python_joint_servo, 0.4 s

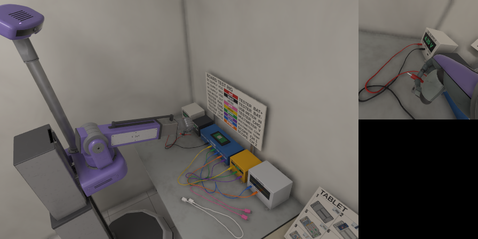R joints -2 71 95 42 -60 -56, 620 148 74, -21 20 -96, 70 72 0, 0, tips 18 37 105, 20 55 103, 7 33 70, -8 28 64, -17 31 56. Torso joints 697. Base. Camera 27 -977 1098, 38 73 -57, 84 -53 -12
arm.servo_j([-0.031, 1.244, 0.095, 0.741, -1.047, -0.985])
arm.gripper.move(0.000)
arm.move_thumb(0.018, 0.037, 0.105)
arm.move_index(0.020, 0.055, 0.103)
arm.move_middle(0.007, 0.033, 0.070)
arm.move_ring(-0.008, 0.028, 0.064)
arm.move_little(-0.017, 0.031, 0.056)
torso.move(0.697)
base.move(0.000, 0.000, 0.000)

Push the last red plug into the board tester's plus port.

arm.servo_j([-0.061, 1.207, 0.041, 0.533, -0.648, -0.382])
arm.gripper.move(0.001)
arm.move_thumb(0.020, 0.058, 0.089)
arm.move_index(0.023, 0.036, 0.087)
arm.move_ring(-0.009, 0.028, 0.063)
arm.move_little(-0.017, 0.031, 0.057)
